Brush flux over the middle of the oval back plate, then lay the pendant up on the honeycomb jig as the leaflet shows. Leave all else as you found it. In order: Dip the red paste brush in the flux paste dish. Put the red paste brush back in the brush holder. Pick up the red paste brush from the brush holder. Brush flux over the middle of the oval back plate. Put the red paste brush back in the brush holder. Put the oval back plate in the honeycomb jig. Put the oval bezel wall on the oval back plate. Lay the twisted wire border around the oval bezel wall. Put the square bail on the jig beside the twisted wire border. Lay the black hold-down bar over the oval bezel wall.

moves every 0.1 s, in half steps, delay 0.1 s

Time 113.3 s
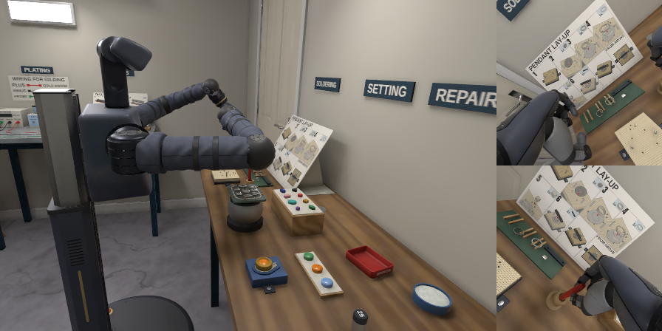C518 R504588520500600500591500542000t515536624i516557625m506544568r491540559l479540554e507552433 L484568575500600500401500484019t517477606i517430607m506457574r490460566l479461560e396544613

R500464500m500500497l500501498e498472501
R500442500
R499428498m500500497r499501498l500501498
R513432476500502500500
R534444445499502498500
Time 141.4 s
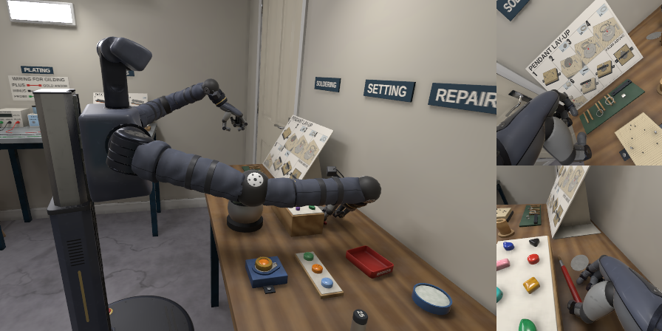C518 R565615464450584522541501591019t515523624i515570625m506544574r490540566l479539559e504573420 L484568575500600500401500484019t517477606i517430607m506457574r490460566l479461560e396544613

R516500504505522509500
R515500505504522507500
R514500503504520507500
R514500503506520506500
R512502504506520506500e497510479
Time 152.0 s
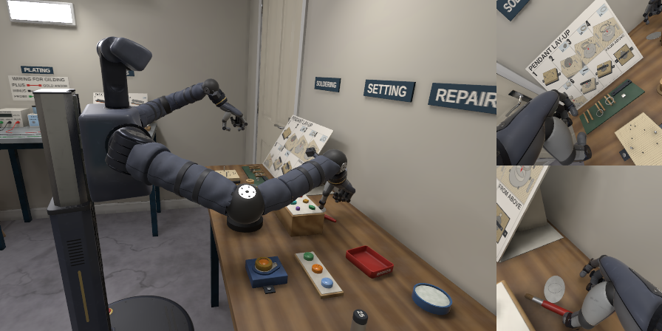C518 R572608476484596522579500561039t515508619i515582616m507544574r490540566l478539559e499576403 L484567575500600500401500484019t517477606i517430607m506457574r490460566l479461560e396544613

R486508492t501510487i502491491
R486510492t501512493i501491498
R486512492t500510498i500495500
R486510492t501510499i500495500
R488510491t500501500i500499500
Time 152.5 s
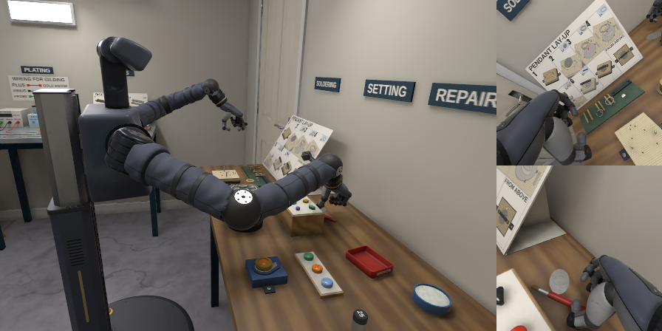C518 R569610474484596522579500561018t517524607i517570608m507544574r490540566l478539559e497578398 L484568575500600500401500484019t517477606i517430607m506457574r490460566l479461560e396544613

R489508493t500497499i501497499m500500499r500500499l500500499
R492504495t500499500i500497500m500500501r500500501l501500500
Rt500503500m500500501r500500501
Rt501504500l500500501
Rt500502499i500498499m500500499r500500499
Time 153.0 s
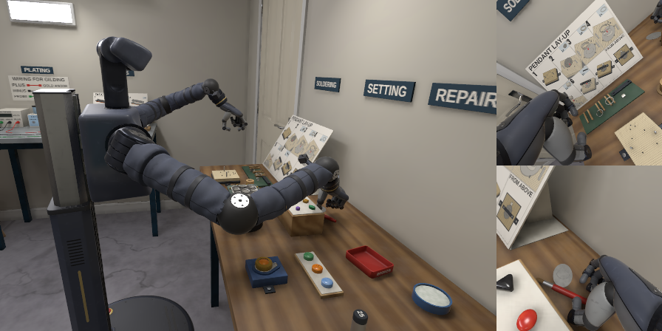C518 R567612472484596522579500561014t517526607i517566608m507544574r490540566l479539559e496579396 L484567575500600500401500484019t517477606i517430607m506457574r490460566l479461560e396544613

R500502500t500502500i500499500m499500500r500500499
R497514499t500501499i500498499l500500499
R495526499t500501500i500501500l501500500
R497526499
R500520500t500500501
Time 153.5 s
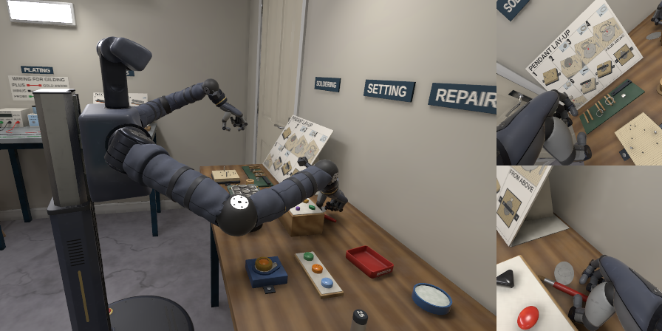C518 R566616472484596522579500561011t517529606i518565607m506544574r490540566l479539560e495580396 L484568575500600500401500484019t517477606i517430607m506457574r490460566l479461560e396544613

R498518501
R498516501
R500508500
hold
hold
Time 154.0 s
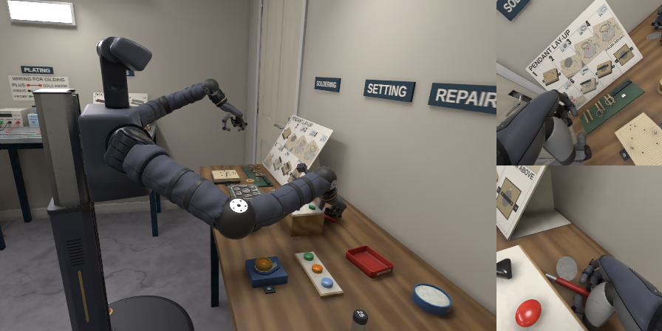C518 R566619472483596522579500561011t517529607i518566607m506544574r490540566l479539560e494582396 L484568575500600500401500484019t517477606i517430607m506457574r490460566l479461560e396544613

Rt500505500i500496501
hold
Ri500495500
Ri501494500
Ri501494500
Rt501501500i501494500
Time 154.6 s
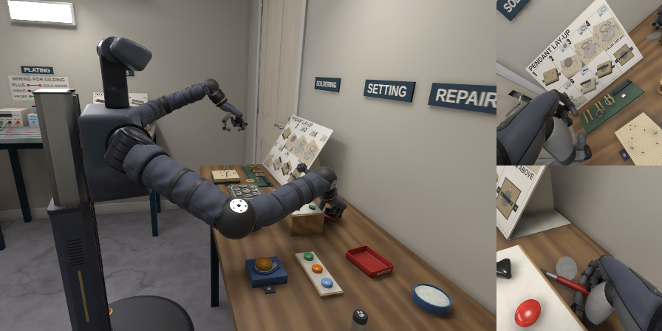C518 R566619472483596522579500561003t517534607i518559609m506544574r490540566l479539560e494581396 L484568575500600500401500484019t517477606i517430607m506457574r490460566l479461560e396544613

Rt500499499i500499499
Rt500502498i500498498m501500498r500500499l500500498
Ri500497497m501500497r500500497l500500497
Rt501504498i501496498m500500497
Rm500500497r500500497l501500497
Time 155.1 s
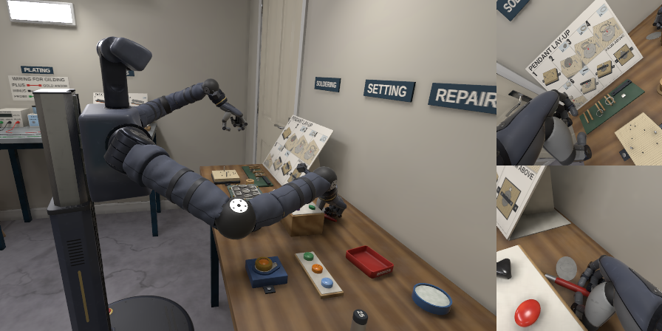C518 R566619472483596522579500561001t517534606i519557607m506544571r490540563l479539557e494581396 L484568575500600500401500484019t517477606i517430607m506457574r490460566l479461560e396544613

Rm500500497r500500497
R500498500m500500497l501501498
R500494500t500503499m500500497r500500497l500501498
R500488500
R500484500m500500497r500501498l500501498
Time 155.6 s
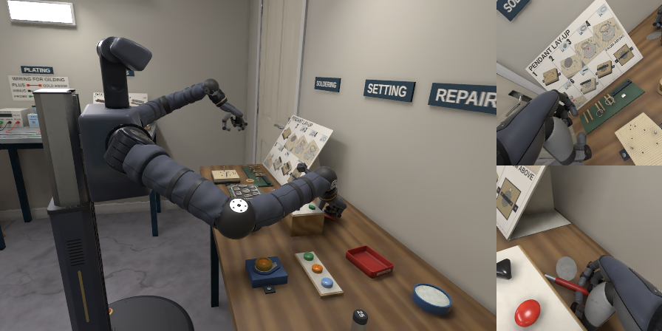C518 R566618472483596522579500561001t518534606i519557608m506544567r490540559l479540554e495581396 L484568575500600500401500484019t517477606i517430607m506457574r490460566l479461560e396544613

R500482500
R503480501e504486500
R503480501m500501499r499501499
R503480501
R503484501
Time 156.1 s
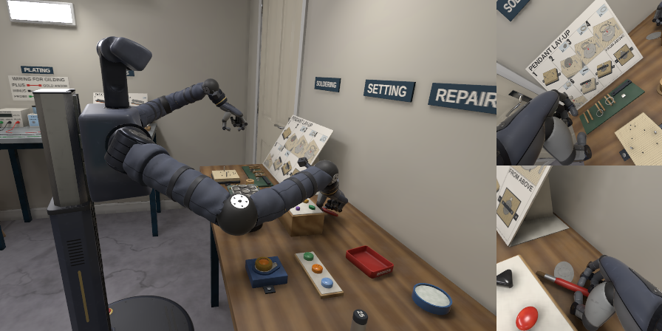C518 R567613472483596522579500561002t518534606i519557608m506545564r490542558l479541552e496578396 L484568575500600500401500484019t517477606i517430607m506457574r490460566l479461560e396544613

hold
R500498500
hold
hold
R498480508495498496500
R496460516491494489500
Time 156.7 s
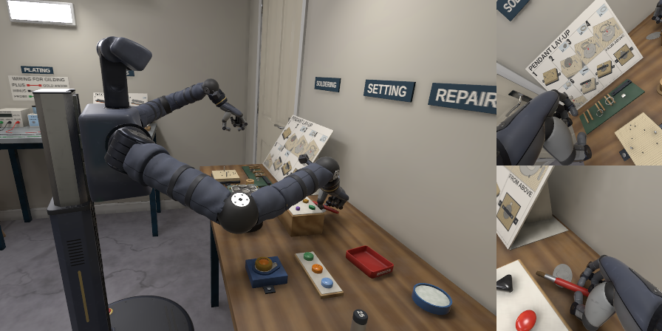C518 R567609474486597519578499562002t518534606i519557608m506545564r490542558l479541552e496577397 L484568574500600500401500484019t517477606i517430607m506457574r490460566l479461560e396544613

R494448522488492484500
R493444523486494480500
R489444525486494480500
R482448532485492479500
R469450542481490472500
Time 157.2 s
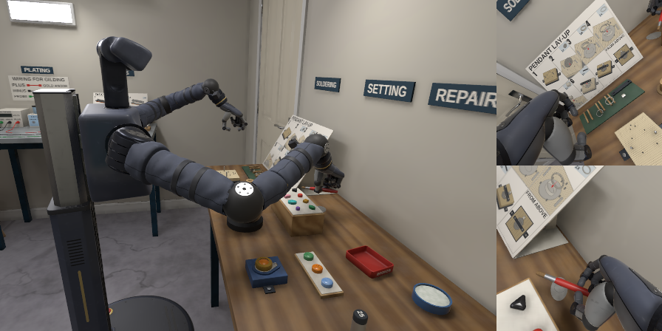C518 R564594481504600505573493568002t518534606i519557608m506545564r490542558l479541552e499572399 L484568574500600500401500484019t517477606i517430607m506457574r490460566l479461560e396544613

R455452553475488466500
R447454560473486463500
R444458559473486463500e516478535
R442462558474486464500e517472541
R440464556474486464500
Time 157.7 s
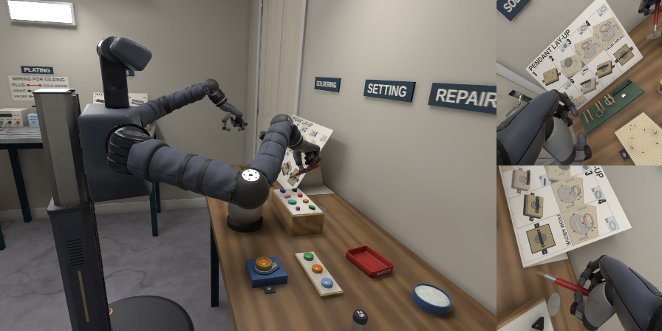C518 R552583494536592486561488578002t518534606i519557608m506545564r490542558l479541552e503566407 L484568575500600500401500484019t517477606i517430607m506457574r490460566l479461560e396544613

R434470553473486463500
R427478550473486463500
R424486545473486463500
R422494542474488464500
R419498539474488464500
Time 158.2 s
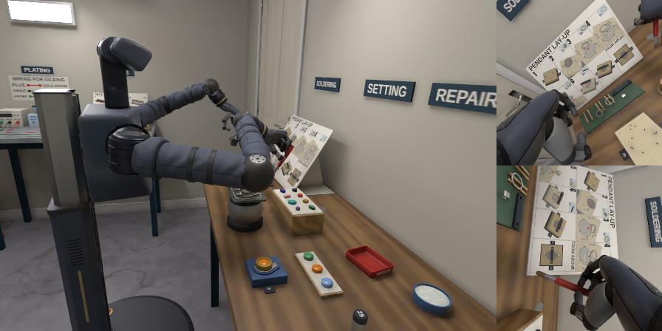C518 R533577507569567472546490588002t518534606i519557608m506545564r490542558l479541552e506562422 L484567575500600500401500484019t517477606i517430607m506457574r490460566l479461560e396545613

R418502537472488465500
R421502535475488466500e500482574
R425502535476488468500e497482574
R437506528481490476500e493484567
R451510522488494484500e492494556
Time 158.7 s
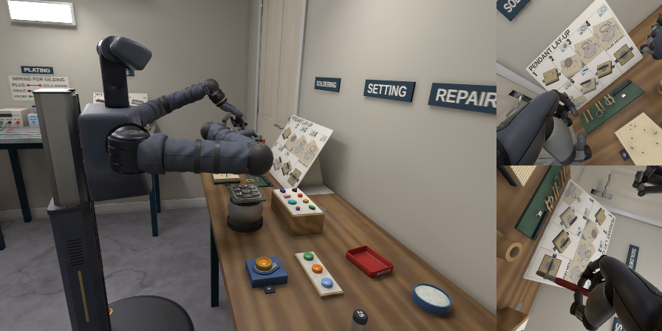C518 R512577517589534470533498594002t518534606i519557608m506545564r490542558l479541552e506558442 L484568575500600500401500484019t517477606i517430607m506457574r490460566l479461560e396544613

R461510516491496489500
R469508514493498492500
R482506509
hold
R500500500500500500500
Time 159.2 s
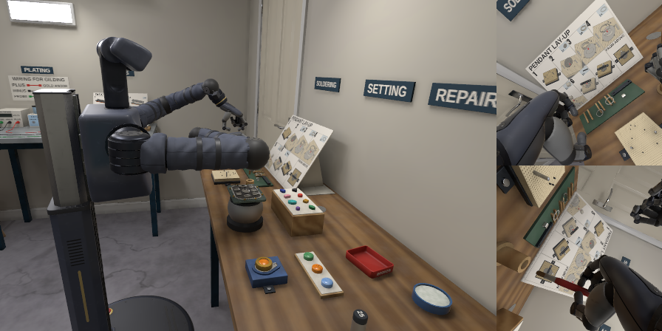C518 R506578520591529470532500595002t518534606i519557608m506545564r490542558l479541552e505558450 L484567575500600500401500484019t517477606i517430607m506457574r490460566l479461560e396545613

hold
R500500500
R500510500506496499500
R499522498510492497500
R501530497508494498500
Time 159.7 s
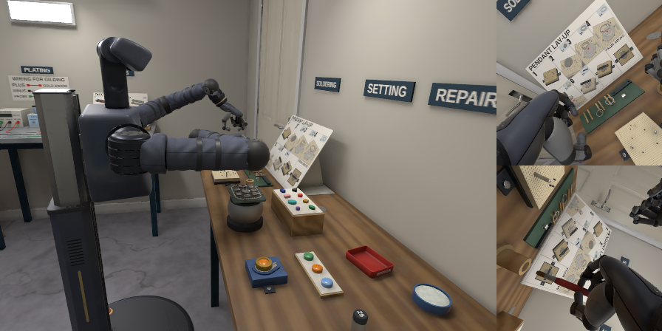C518 R506580520592528473529496596002t518534606i519557608m506545564r490542558l479541552e505560448 L484568575500600500401500484019t517477606i517430607m506457574r490460566l479461560e396545613

R501534497506496499500
R500538500
R500540500
R500540500e498514501
R500536500
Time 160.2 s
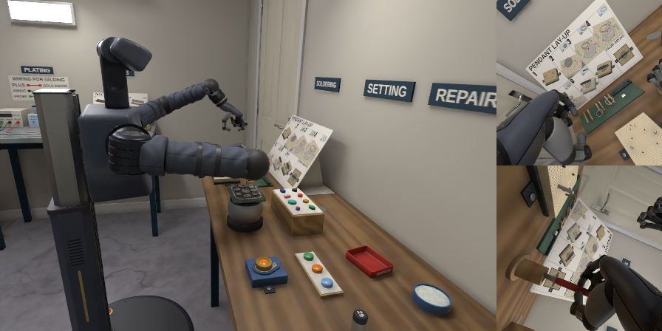C518 R506591520593529476527494596002t518534606i519557608m506545564r490542558l479541552e505565447 L484567575500600500401500484019t517477606i517430607m506457574r490460566l479461560e396544613

R500528500
R500518500
R498508501
Ri500497499
Rt500501500i500499500
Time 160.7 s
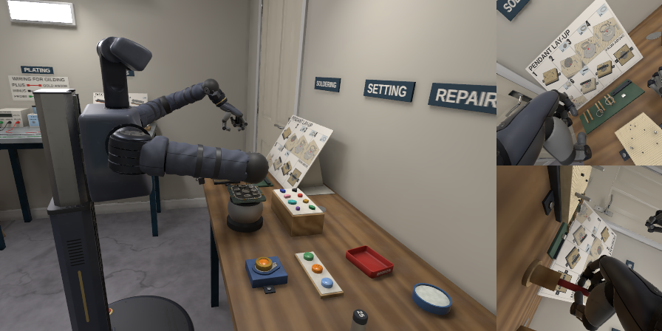C518 R506595520593529476527494596002t518534606i519557608m506545564r490542558l479541552e504568447 L484568575500600500401500484019t517477606i517430607m506457574r490460566l479461560e396544613

Rt500499500i500501500
Rt500497500i500502499
Rt500496500i500503499
Rt500496500i500504500
Rt500493501i499510500m500499504r500500503l500500502
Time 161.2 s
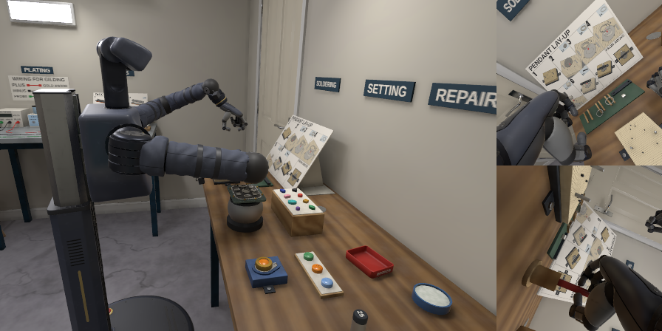C518 R506595520593529476527494596008t517530606i519561607m506545564r490542558l479541552e504568447 L484568575500600500401500484019t517477606i517430607m506457574r490460566l479461560e396544613

Rm500500506r500500504l500499503
Rt500497500i499505500m500500506r500499503
Rm500500506r500500502
Ri499500500r500500502l500500502
R489498502r500500502
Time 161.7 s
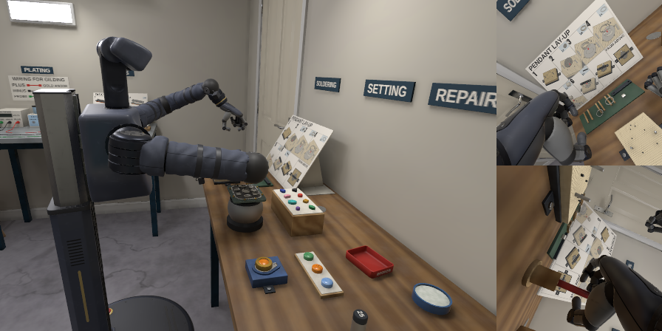C518 R506595520593529476527494596016t518525607i517569607m506544573r490541562l478540556e504568447 L484568575500600500401500484019t517477606i517430607m506457574r490460566l479461560e396544613

R475494505r500500502
R470486508m500500501r500500502l500500502
R472480507r500500502
R474480506
R478480506r500499501l501500501e488544512
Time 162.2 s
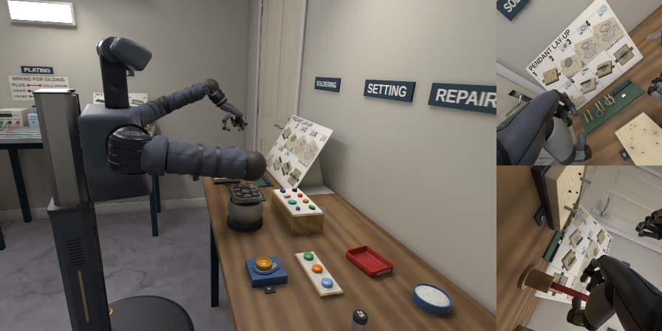C518 R499591522593529476527493596016t518525607i517569607m506544574r490541565l478540559e503568453 L484568575500600500401500484019t517477606i517430607m506457574r490460566l479461560e396544613

R489486502r500499501e488552500
Rl501499501e495524496
R502500499499500498500
hold
hold
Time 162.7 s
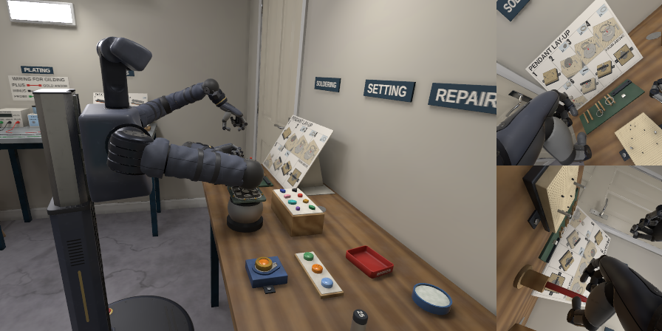C518 R498590522593528476527494596016t518525607i517569607m506544574r490540566l479539560e501575453 L484568575500600500401500484019t517477606i517430607m506457574r490460566l479461560e396544613

hold
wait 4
R501500502502500503500
R504498502506502510500e503488498
R508498502509504518500e505478497
R509496504513504525500e508474490
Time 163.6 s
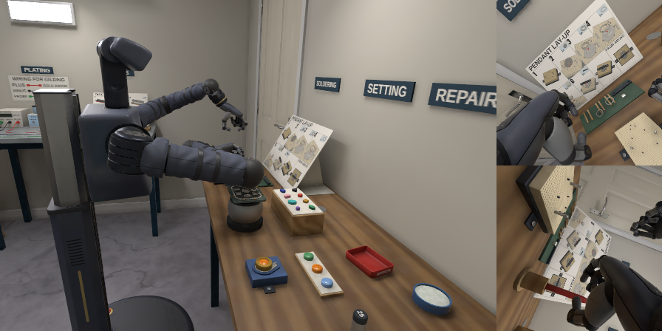C518 R499590523589539476530492595016t518525607i517569607m506544574r490540566l479539560e502572452 L484568575500600500401500484019t517477606i517430607m506457574r490460566l479461560e396544613

R508492505517506532500e511468487
R505488504519510540500e511462487
R499484505522512545500e511458484
R491480505526512547500e509452483
R481472504527514549500e508454482
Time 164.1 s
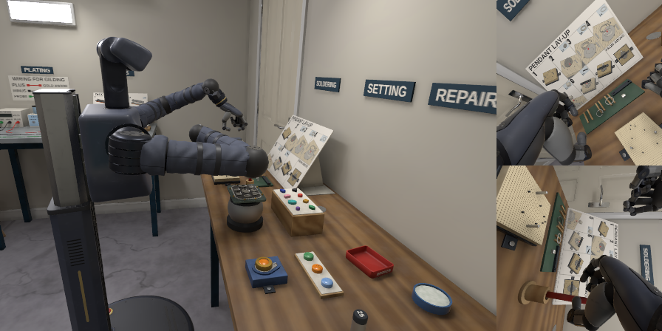C518 R498588524567571479541487590016t517525607i517569607m506544574r490540566l479539560e505561449 L484568575500600500401500484019t517477606i517430607m506457574r490460566l479461560e396545613

R473466502526516552500e506454483
R465462500526518552500e505452481 Le500502500
R461458500524516551500e504460479
R460454499521516548500e502460480
R459458497518514543500e500462481
